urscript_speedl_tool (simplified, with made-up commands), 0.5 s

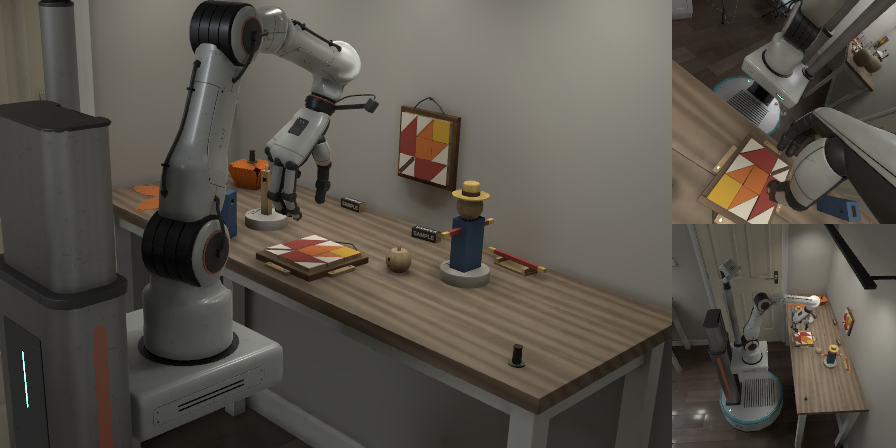R -47 558 1805, 10 97 21, -70 21 -68, 56, tips 21 28 177, 34 105 178, 9 105 178, -14 58 88, -30 56 81. Base. Camera 1499, 1 32 95, 100 -3 0

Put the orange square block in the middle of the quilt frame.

speedl(in_tool([0.019, 0.048, -0.038, 0.39, -0.15, 0.00]), a=5)
rq_move(151)
set_thumb([0.000, 0.000, 0.000])
set_index([0.000, 0.000, 0.000])
set_middle([0.000, 0.000, 0.000])
set_ring([0.000, 0.000, 0.005])
set_little([0.000, 0.000, 0.007])
set_base([0.000, 0.000, 0.000])
